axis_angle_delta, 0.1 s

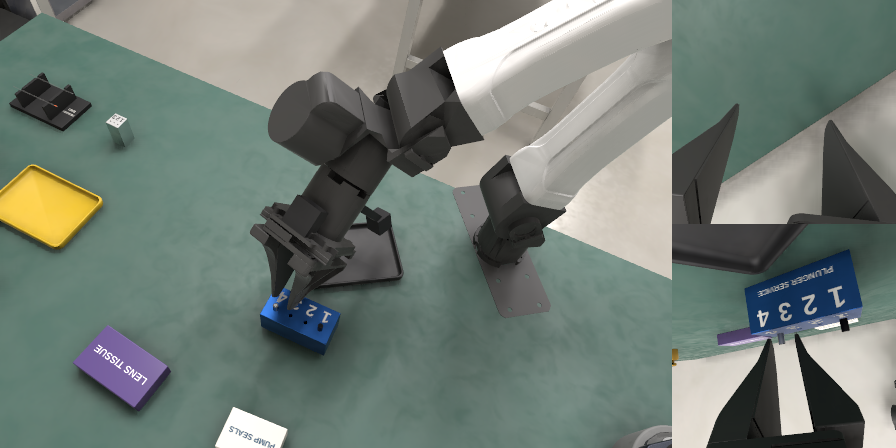R 350 -248 904, 60 50 -63, -63 78 1, 20. L 387 218 967, -5 -4 -100, -1 100 -4, 75. Camera 382 -18 1409, -17 -52 -84, -98 19 8

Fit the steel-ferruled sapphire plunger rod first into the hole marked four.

right position: -0.4 -0.5 2.1; rotation: 0.35 -0.75 0.56 0.6; gripper: 2.0
left position: 0.0 0.0 0.0
